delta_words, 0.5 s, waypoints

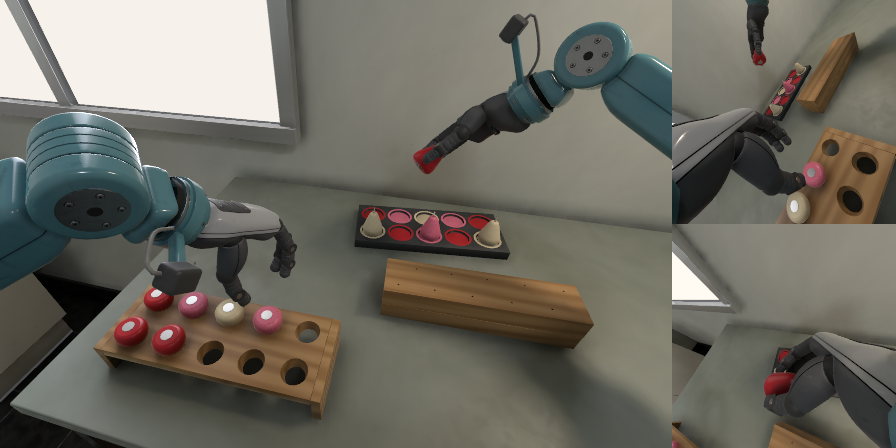R 146 227 464, -80 57 -22, 11 49 87, 33, tips 15 20 124, 22 67 125, 4 68 126. L -94 304 275, 3 100 1, -61 3 -79, 46, tips 16 -16 124, 24 -77 125, 6 -77 126. Base. Head -16 38. Camera 441, 0 61 79, 100 0 0

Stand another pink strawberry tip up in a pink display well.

R right 32 down 24 away 11 tipaway 7 ccw 3 tipright 20 close 15t502513498i499494499m500494498 L left 1 down 14 near 3 tipleft 2 close 1t500500500i500500500m500500500 B500500500 E499499
